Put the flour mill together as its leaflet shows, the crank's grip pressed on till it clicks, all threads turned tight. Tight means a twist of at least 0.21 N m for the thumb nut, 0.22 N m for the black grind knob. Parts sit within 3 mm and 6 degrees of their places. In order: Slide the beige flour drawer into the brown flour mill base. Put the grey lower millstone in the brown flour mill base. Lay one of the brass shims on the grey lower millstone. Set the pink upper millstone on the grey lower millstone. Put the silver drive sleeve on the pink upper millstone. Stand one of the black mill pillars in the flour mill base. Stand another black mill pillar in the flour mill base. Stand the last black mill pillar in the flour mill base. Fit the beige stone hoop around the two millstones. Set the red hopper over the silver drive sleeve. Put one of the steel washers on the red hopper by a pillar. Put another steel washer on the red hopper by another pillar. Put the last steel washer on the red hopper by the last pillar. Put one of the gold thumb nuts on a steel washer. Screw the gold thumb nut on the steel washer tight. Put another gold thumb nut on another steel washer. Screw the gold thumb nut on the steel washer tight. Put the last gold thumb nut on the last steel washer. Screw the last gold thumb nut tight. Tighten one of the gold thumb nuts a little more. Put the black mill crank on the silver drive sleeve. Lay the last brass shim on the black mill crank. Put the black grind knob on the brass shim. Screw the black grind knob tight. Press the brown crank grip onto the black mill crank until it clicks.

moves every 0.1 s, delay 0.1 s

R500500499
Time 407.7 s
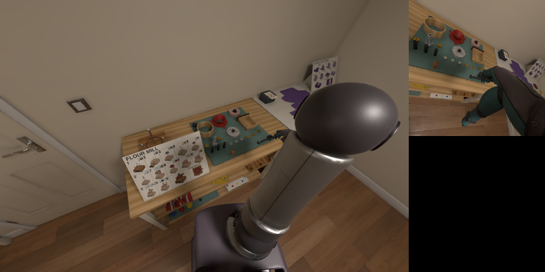C550 R595641354500600500492500600096t515488623i521606624m504606625r487607622l472604602e547533286

B503497504
B509489514
B519478528
B528468541
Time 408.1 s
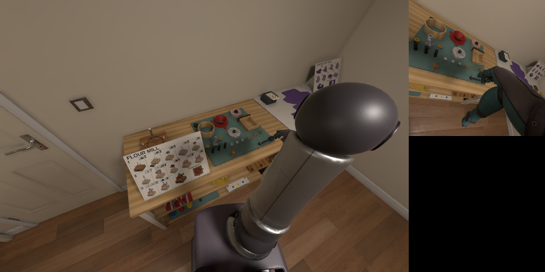C550 R595640356500600500491500600096t515488623i521606624m504606625r487607622l472604602e548533287

B536460552
B540455559
B543453562
B542454561
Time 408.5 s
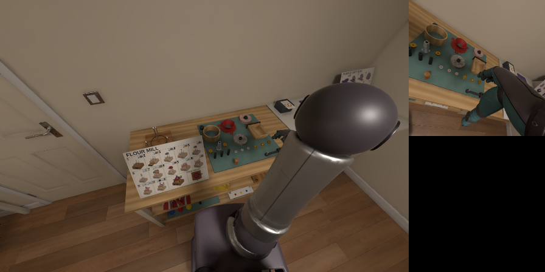C550 R598640357500600500490500599096t515488623i521606624m504606625r487607622l472604602e550532286

B539457557
B533463550
B526471539
B517481526
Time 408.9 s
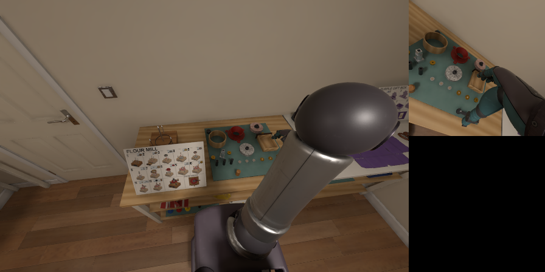C549 R599643359500600500490500599096t515488623i521606624m504606625r487607622l472604602e551535288

B508491512
R498498497
hold
hold
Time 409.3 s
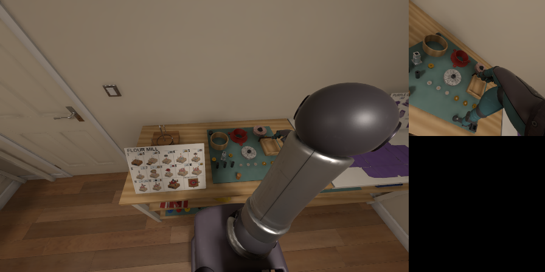C550 R594641350500600500492500600096t515488623i521606624m504606625r487607622l472604602e546533282

hold
hold
hold
hold
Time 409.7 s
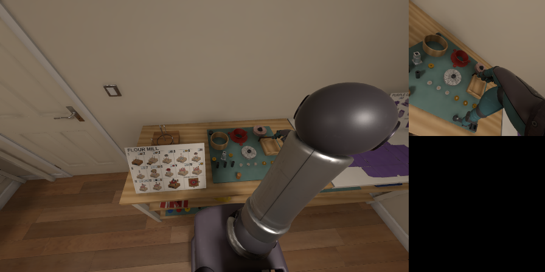C549 R593641354500600500492500600096t515488623i521606624m504606625r487607622l472604602e545533286

hold
Rr500499500
Ri501500500m501500500r500482501l500495503
Ri502500500r501452490l503467506
Rm502500500r502437461l507440489
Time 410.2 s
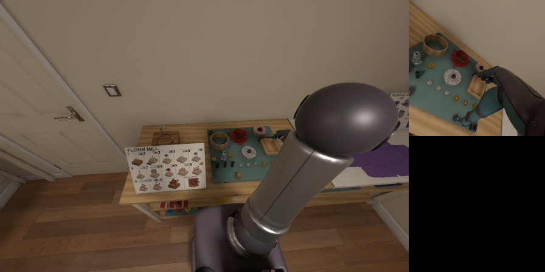C549 R593641354500600500492500600096t515488623i522605624m505606625r488586622l472595607e545533286

Ri502500500r502455449l507442460
Rr502481459l502469454
Rr501497482l501494468
Rr500499496l501500491
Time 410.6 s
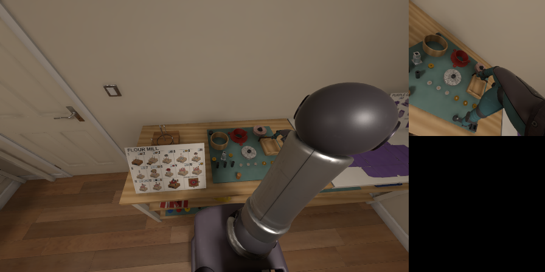C549 R593641354500600500492500600096t515488623i524605624m506606625r490540572l478538567e545533286

R498499500t500504501i500494501m500495500r500500495l501500496
R487498503500501500500t500512501i500485501m500488500
R472496508t500511501i500486501m500488500
R454494513500503500500t500513500i500489500m500488500
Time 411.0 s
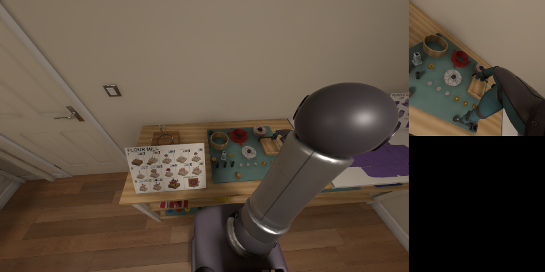C549 R591641355500600500493500600086t515495624i524595626m506598625r490540567l479539560e544533286

R441492516500503500500t500512500i500489500m500488500
R434491518500504500500t500513500i500489500m500488500
R431491519500504500500t500513500i500489500m500488500
R431492520500504500500t500512500i500488500m500488500
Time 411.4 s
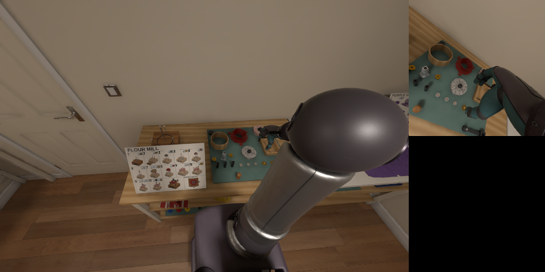C549 R570638361500600499497501600054t515512624i524580626m506582625r490540566l479539560e537531277

R431492520501504500500t500510500i500489500m500488500
R431492520501504500500t500509500i500494500m500493500
R430491520501504500500t500502500i500496500m500495500
R430491520501504501500t500503500m500497500
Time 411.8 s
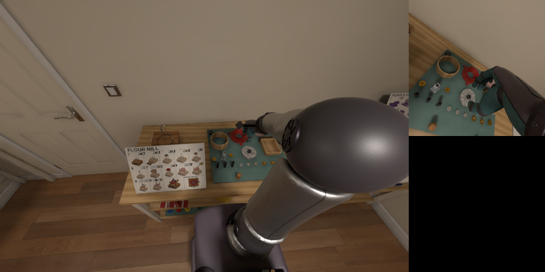C549 R551636367501600499501500600033t515522624i524570626m506571625r490540566l479539560e534530273

R431491521501504501500i500497499m500498499
R431492520500504501500t501513497i499493498m500494498r500500498l500500498
R431492520500504500500t500503499i500498499m500498499r500500499l500500499
R431492520500504500500t501510498i499496499m500495499r500500498l500500498
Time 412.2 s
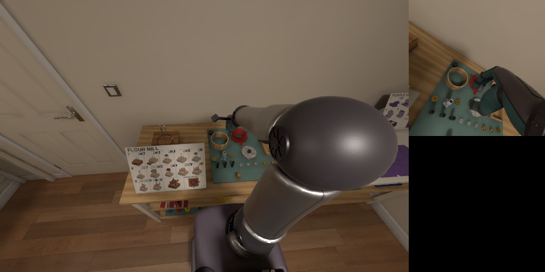C549 R528634374500600500504500600022t516529623i523565624m506567624r490540565l479539559e530530274

R431491520501505500500t499495501i500504501m500502501r500500501l500500501
R431491520501505500500
R431491520501505501500e462509515
R432492520500504501500
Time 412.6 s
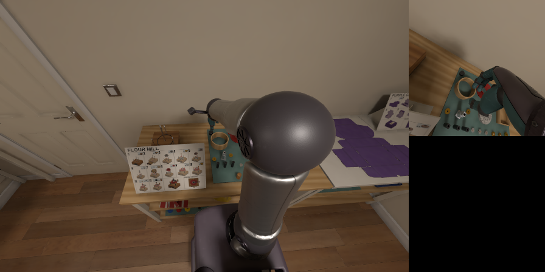C549 R506631381501600500509500600026t515527624i523567625m506567625r490540566l478539559e522532279

R432492519500504501500
R432492519500504500500
R432491519501504500500
R432491519501504500500
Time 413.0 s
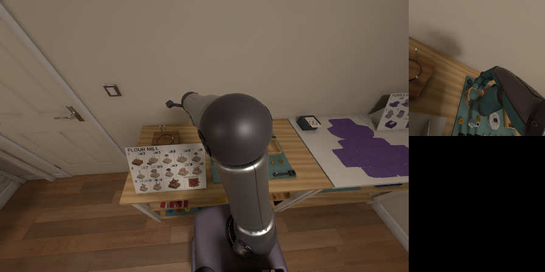C549 R483629387500600500514500599028t515525624i523568625m506568625r490540566l478539559e509536284

R432491519
R432492519500504501500
R432492520500504501500
R432492520500504500500
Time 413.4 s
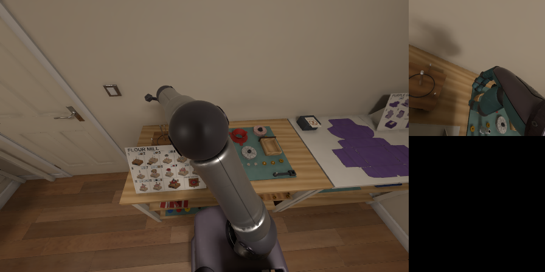C549 R461626394500600500518500598028t515525624i523568625m506568625r490540566l478539559e496543290

R432492519500504500500
R434492518
R437492517501503501500
R448493515501503501500
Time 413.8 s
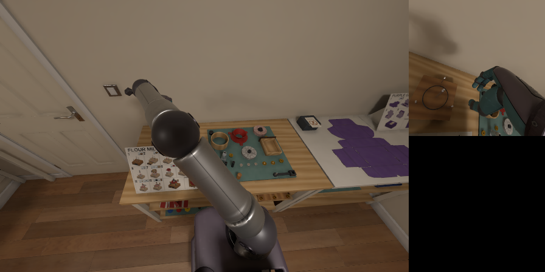C549 R436623402501600500523500597028t515525624i523568625m506568625r490540566l478539559e482558301

R461494511
R477496506
hold
hold
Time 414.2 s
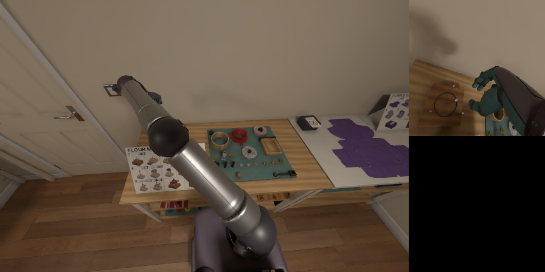C550 R428622401500600500525500597028t515525624i523568625m506568625r490540566l478539559e479566302

R501499499
hold
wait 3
R503498498
hold
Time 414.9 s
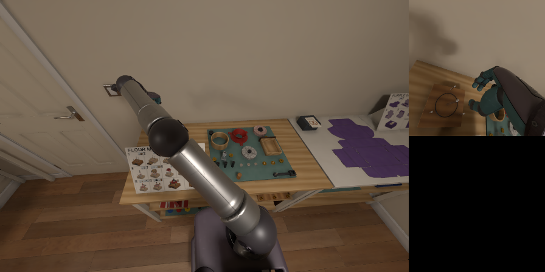C550 R426622405500600500525500597028t515525624i523568625m506568625r490540566l478539559e477568306

hold
R502498498
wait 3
R501501499
R501505499e498509501
